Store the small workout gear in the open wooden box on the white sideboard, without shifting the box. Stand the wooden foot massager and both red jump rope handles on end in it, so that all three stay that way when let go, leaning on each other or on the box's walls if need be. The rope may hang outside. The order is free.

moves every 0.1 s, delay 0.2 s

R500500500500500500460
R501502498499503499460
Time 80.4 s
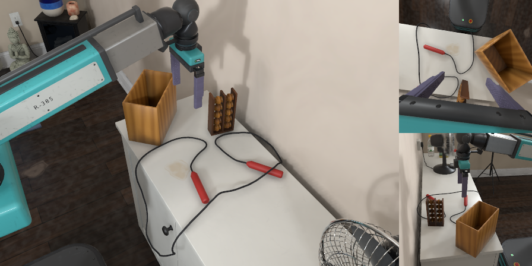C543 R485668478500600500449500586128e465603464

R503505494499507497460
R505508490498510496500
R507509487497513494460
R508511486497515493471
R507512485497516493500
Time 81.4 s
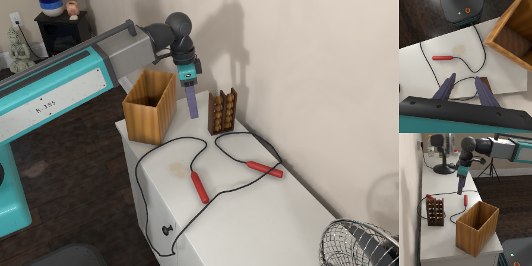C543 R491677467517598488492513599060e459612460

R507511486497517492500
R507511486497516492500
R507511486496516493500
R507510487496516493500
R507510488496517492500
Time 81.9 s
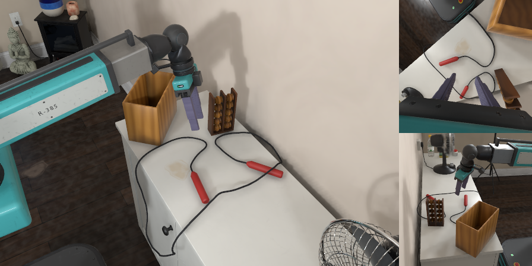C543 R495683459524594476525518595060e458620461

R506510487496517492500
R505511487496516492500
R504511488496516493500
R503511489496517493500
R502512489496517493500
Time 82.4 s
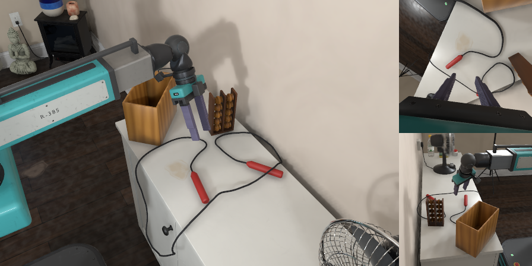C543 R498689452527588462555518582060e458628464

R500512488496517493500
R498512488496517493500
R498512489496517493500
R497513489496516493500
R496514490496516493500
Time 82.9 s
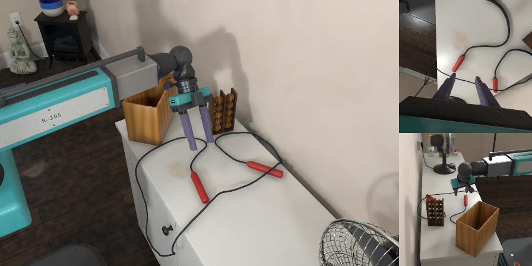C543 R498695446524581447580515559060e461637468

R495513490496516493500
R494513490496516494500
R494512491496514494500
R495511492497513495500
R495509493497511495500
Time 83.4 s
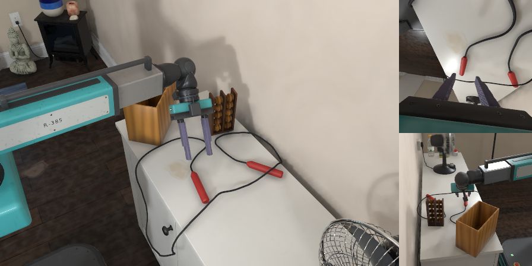C543 R495703441517575436594507533060e464648471

R495509493497510496500
R495508495497509496500
R497506496497507496500
R498504497498504498500
hold
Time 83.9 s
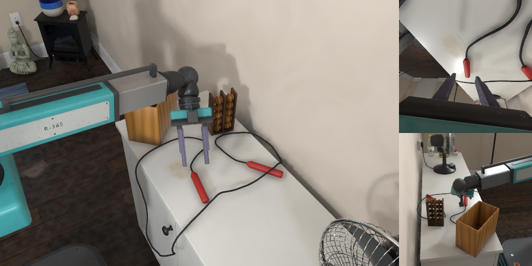C543 R493707438511570429599500516060e465654472

hold
R500501500
R500510498
R500520496
R500524495
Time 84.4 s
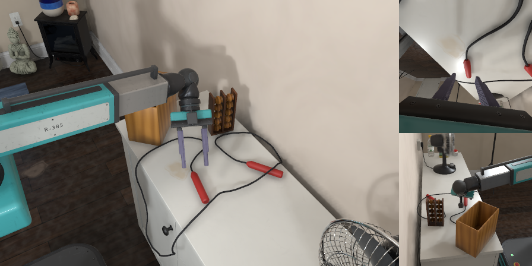C543 R492709437510569429599500514060e466656472

R501523496
R501520496
R500517497
R500510498
hold
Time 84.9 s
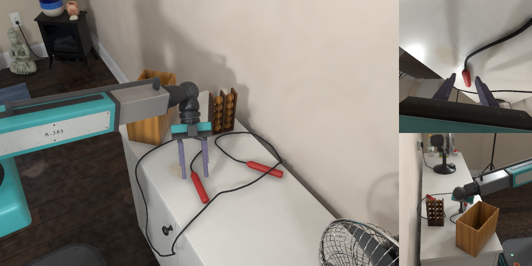C543 R492720435510569428599500514060e466666470

R500500500
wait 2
R500500500500500500460
R500500500500500500460
R500500500500500500460
R500500500500500500460
R500500500500500500479
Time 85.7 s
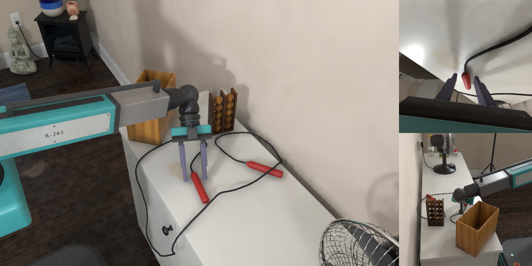C543 R492721434510569429599500514031e466667470

hold
hold
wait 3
R500498500
R500491500e500491500
R500482500e500482500
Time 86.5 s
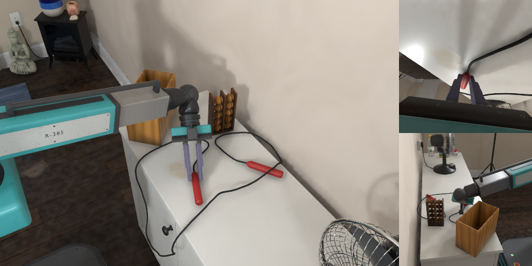C543 R492721434510569429599500514024e466666470

R500476500e500476500
R500475500e500475500
R500478500e500478500
R500484500e500484500
hold
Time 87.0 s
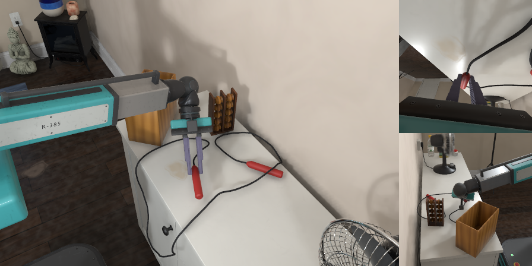C543 R492711434510569429599500514024e466655470

hold
hold
hold
hold
R501498500
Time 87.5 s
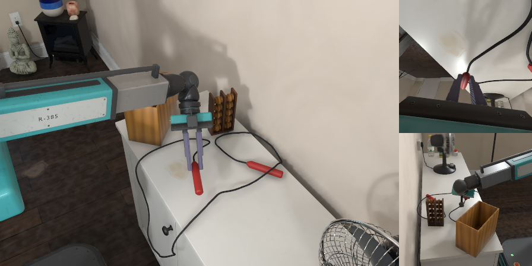C543 R492708434510569429599500514024e466653470

R503494502500496502500
R506488504500491504500
R508483507500488505500
R509480508499486506500
R509478509499484508500
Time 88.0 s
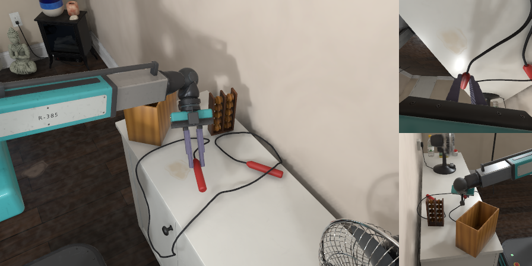C543 R495704436514570430597505525024e465649470

R508477509499483508500
R507478509499483508500
R506479509499483508500
R504480509498483509500
R503481510498483509500
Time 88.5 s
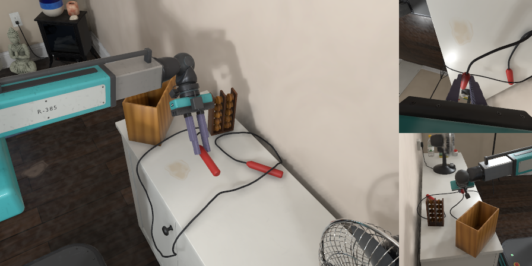C543 R498692441525572435583519552024e462638471

R502481510499483509500
R500482510499483509500
R498483510499483509500
R498484510498483509500
R497484511498484509500
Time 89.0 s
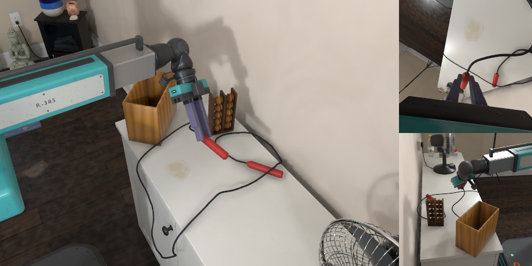C543 R499683446532575442558533574024e457628471

R496485511499484509500
R494485510499483508500
R493486510499483508500
R492486510499483509500
R493487511500483509500
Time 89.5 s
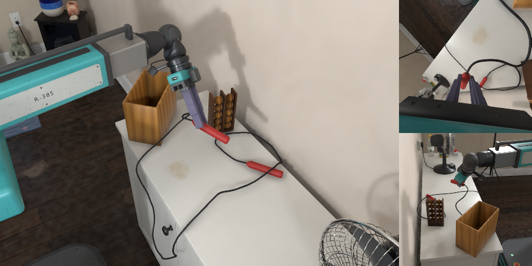C543 R496674452537579451527542587024e452619470

R493487511499483508500
R492486511499483507500
R491486511499482507500
R492487511499482507500
R491488511498482507500
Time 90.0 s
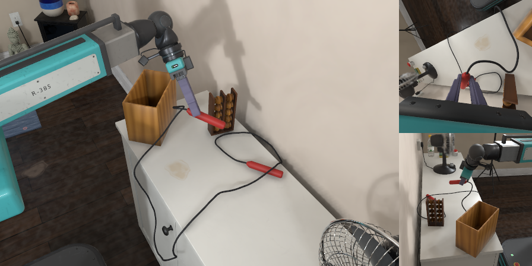C543 R492667458539584462492544589024e446610468

R491488512498483507500
R489488512498483507500
R488489512498483507500
R487490513497483507500
R487491514497483507500
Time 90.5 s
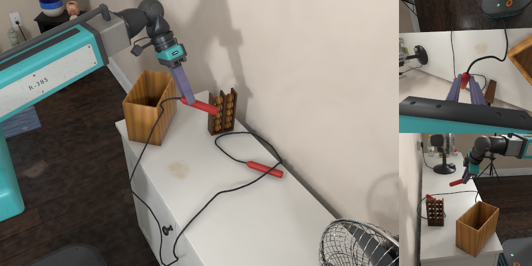C543 R487661464539588471459544579024e442603467

R486492514496483508500
R484493514496483509500
R484494515496483509500
R483494515496484509500
R482495515496484509500
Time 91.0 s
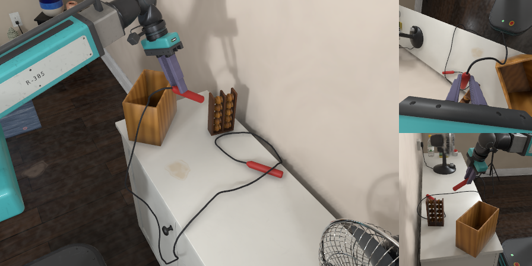C543 R479657471534591477430541559024e438598470

R481496516496484510500
R480497516496484510500
R480497516496484510500
R479498516496485511500
R479499517496485511500
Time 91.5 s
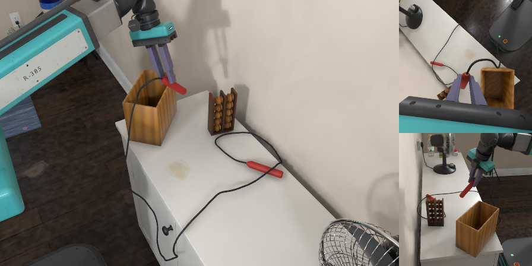C543 R469655480524595478410531532024e435594476

R479499516497486511500
R479499515497487511500
R481499514497488510500
R483499513498488509500
R485499511499490508500
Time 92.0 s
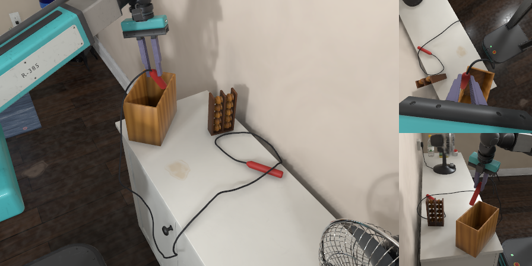C543 R458655488512597477401513506024e434592485

R487499510499491507500
R489500509499493506500
R492500507499494505500
R495500503
R498499501500499502500
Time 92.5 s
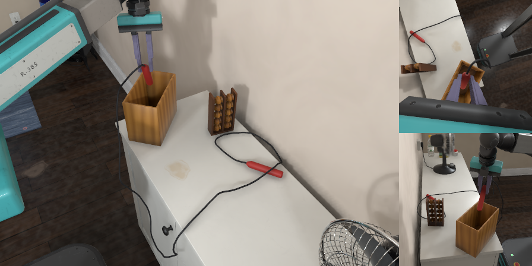C543 R451655493504597476400501490024e434592490

hold
R501500500500500500500
hold
hold
R500499500
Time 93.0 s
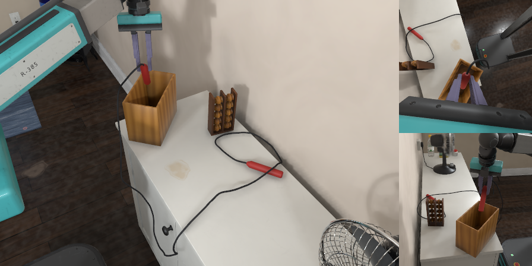C543 R451655493503597476401500489024e434592490

hold
hold
R500511502497501500500
R501524503494502500500
R502534505491503500500
R501538506490504500500
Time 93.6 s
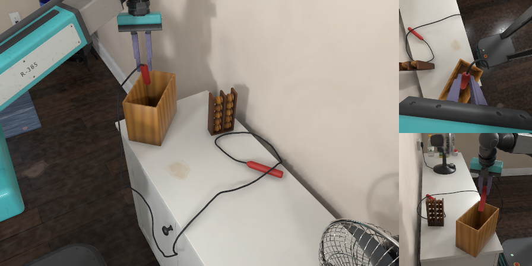C543 R451657494503596474400500490024e435596494

R501541507490505500500
R502542507490504500500
R502540506490504499500
R501536506491504499500
R500532505492503499500
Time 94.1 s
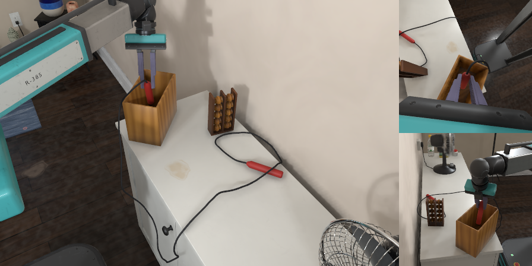C543 R452679497500590456400499498024e438619508

R501528505493502500500
R501525503495502500500
R500522502497501500500
R500518501
R500514501
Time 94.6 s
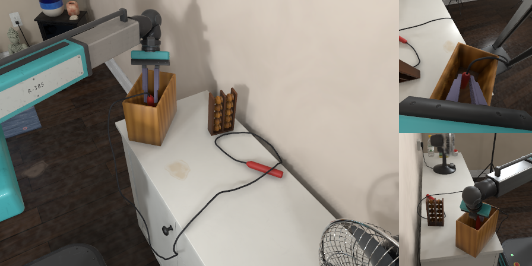C543 R452694499498583445400500503024e440635517

R500508500
R500503500
hold
hold
hold
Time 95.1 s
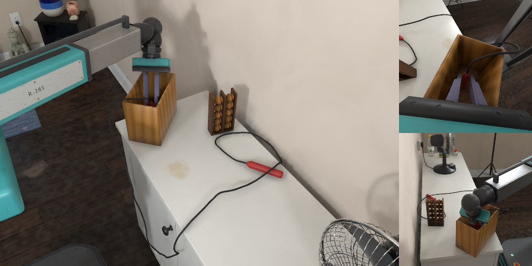C543 R452699499498583444400500503024e440638517

hold
R500500500
hold
hold
hold
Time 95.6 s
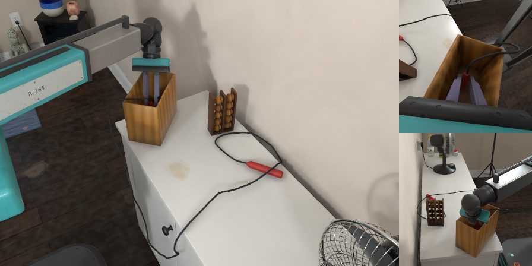C543 R452699499498583444400500503024e440638517

R500500500500500500510
hold
hold
hold
hold
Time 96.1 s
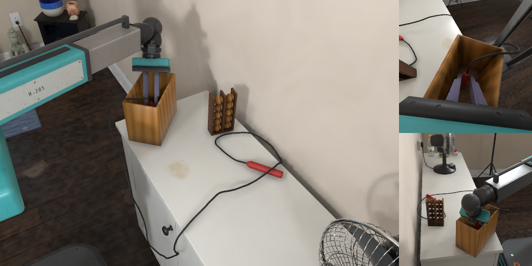C543 R452699499498583444400500503024e440638517

hold
hold
hold
hold
hold
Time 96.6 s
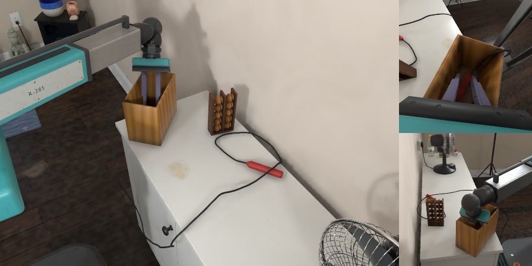C543 R452699499498583444400500503034e440638517

hold
hold
hold
hold
hold
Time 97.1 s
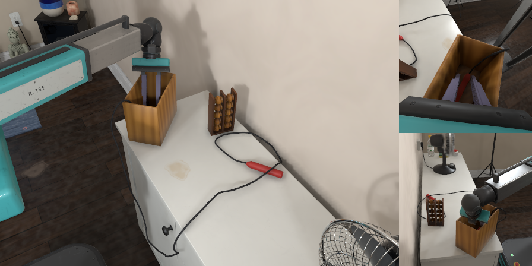C543 R452699499498583444400500503034e440638517

hold
hold
hold
hold
hold
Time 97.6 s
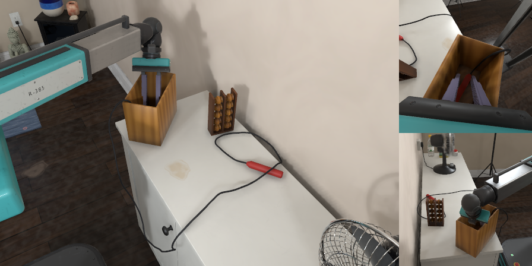C543 R452699499498583444400500503034e440638517

hold
hold
hold
hold
hold
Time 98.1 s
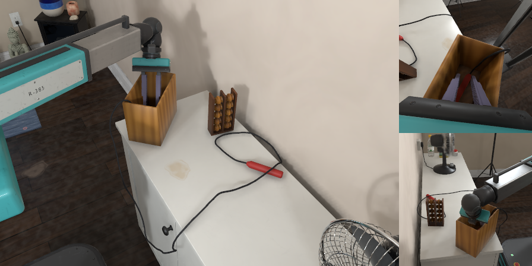C543 R452699499498583444400500503034e440638517

hold
hold
hold
hold
R497503497504502499489
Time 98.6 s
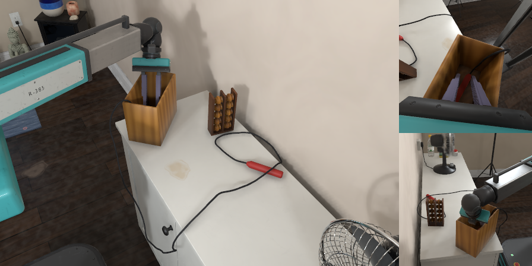C543 R452699499498583444400500503034e440638517

R493506493507504499500
R491506490509504499500
R492505490510504499500
R492505490510504499500
R492506490509505499500
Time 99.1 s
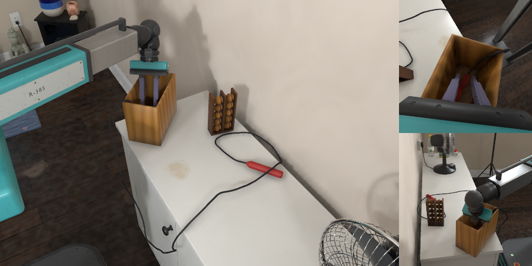C543 R449701496497588453400501507026e437636507

R491507490509505499500
R492508489509506499500
R493508487508506499500
R493508487507506499500
R494507489505505500500
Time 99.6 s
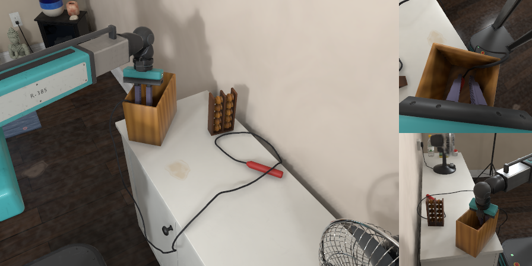C543 R445705491496595469402501517023e433635491

R496505492504504500500
R499503496
hold
hold
hold
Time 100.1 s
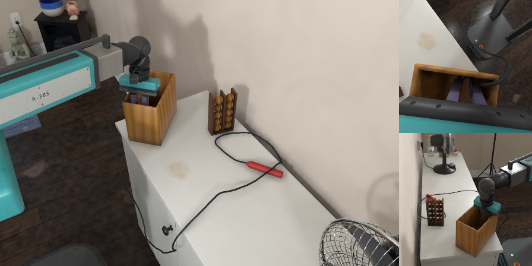C543 R443708486494597477403500524023e432636483

R499501500502500499500
R499503499504500499500
R499504499505500499500
R499503500505500499500
R500503500505500499500
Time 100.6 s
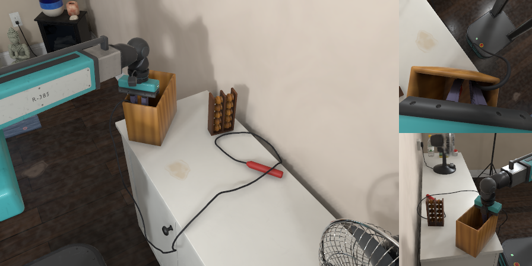C543 R442709486495598481403500524023e430637480

R500502499504500499500
hold
R500501500
hold
hold
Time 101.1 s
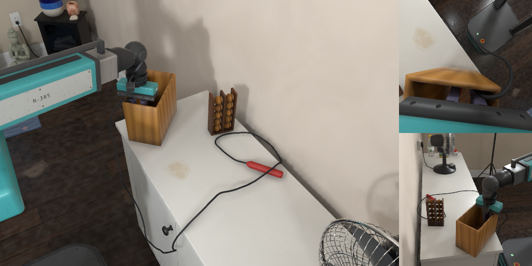C543 R442710486497599486403500524023e429637476

hold
R500500500500500500478
hold
hold
hold
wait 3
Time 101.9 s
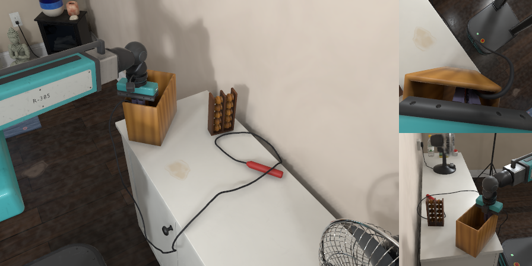C543 R442710486497599486403500524005e429637476

hold
hold
hold
hold
hold
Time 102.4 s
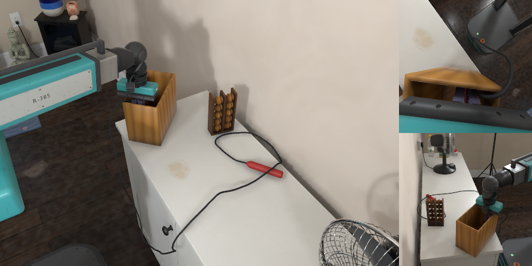C543 R442710486497599486403500524005e429637476

hold
hold
hold
hold
hold
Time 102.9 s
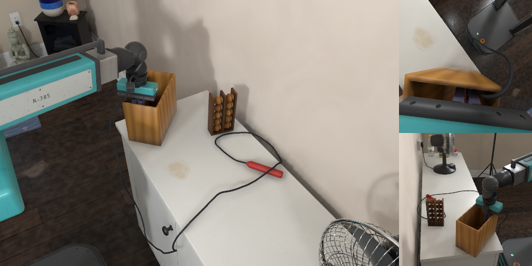C543 R442710486497599486403500524005e429637476

hold
hold
hold
R500491501
R500482502499500500500
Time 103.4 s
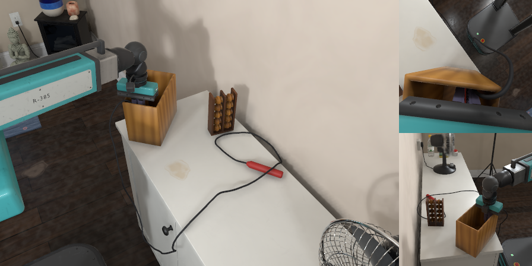C543 R442710486497599486403500524005e429637476

R500476503
R500475503499499500500
R499474502498498501500
R498474501
R498474500499498500500
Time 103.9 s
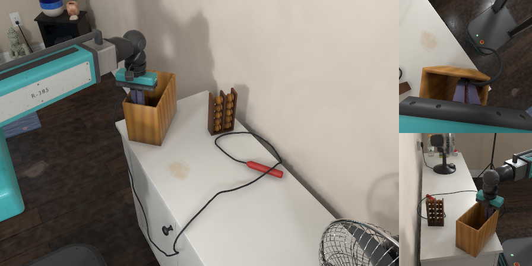C543 R442698487497599484403500522005e429627479

R498475499499497500500
R498476500
R498477500498498501500
R498481499498498501500
R499485500499498500500
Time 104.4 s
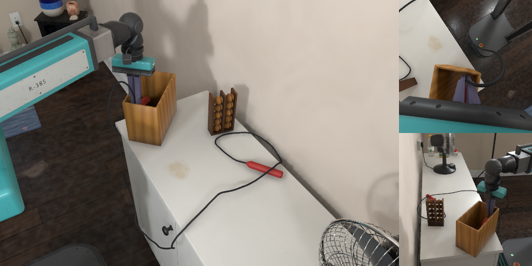C543 R441685487497598482402500519005e428617480

R500492500
R500497500
hold
hold
hold
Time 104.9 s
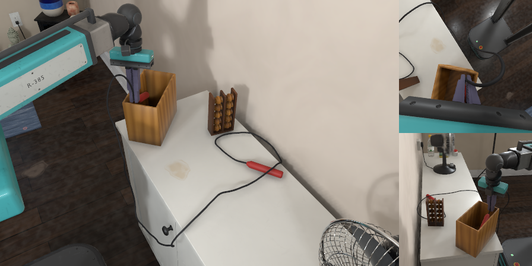C543 R441681487497598481401501517005e427614480

hold
hold
hold
hold
hold
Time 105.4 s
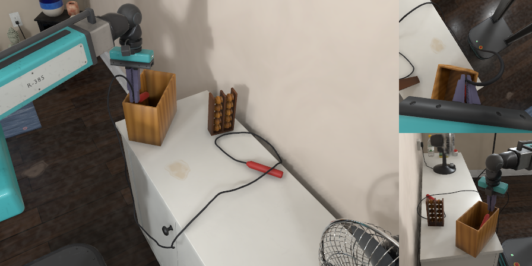C543 R441681487497598481401501517005e427614480

hold
hold
hold
hold
hold
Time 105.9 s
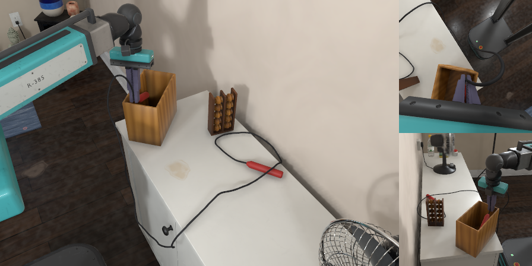C543 R441681487497598481401501517005e427614480

R501499503501502500509
R502499505502504500500
R503499506503504500500
R503499505503504500500
R502499505502504499500
R501500505502503499500
